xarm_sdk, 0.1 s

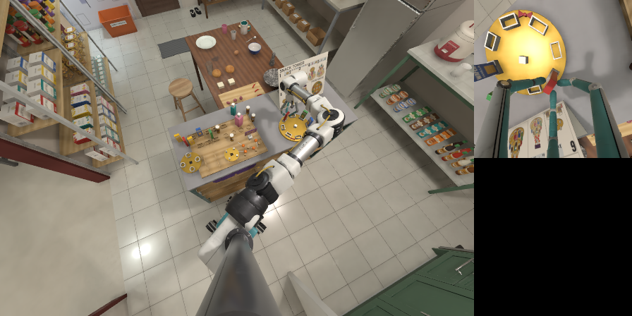R 221 -838 94, -6 -3 -100, 100 2 -6, 25, tips 0 -25 199, 13 9 198, -15 9 199. Base. Head -50 68. Camera 22 -57 1042, 24 -28 -93, -76 -65 0
arm.set_servo_cartesian([220.7, -838.1, 94.4, -176.7, 1.5, 91.3])
arm.set_gripper_position(123)
arm.move_thumb(0.0, -24.5, 199.3)
arm.move_index(12.8, 9.1, 198.1)
arm.move_middle(-14.6, 9.0, 198.6)
base.move(0.0, 0.0, 0.0)
head.move(-49.6, 67.9)

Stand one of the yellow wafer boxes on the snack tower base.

arm.set_servo_cartesian([220.6, -838.0, 94.8, -176.7, 1.6, 91.3])
arm.set_gripper_position(171)
arm.move_thumb(0.0, -24.9, 199.3)
arm.move_index(19.6, 12.0, 198.7)
arm.move_middle(-20.3, 11.9, 199.2)
base.move(0.0, 0.1, 0.0)
head.move(-49.5, 67.9)
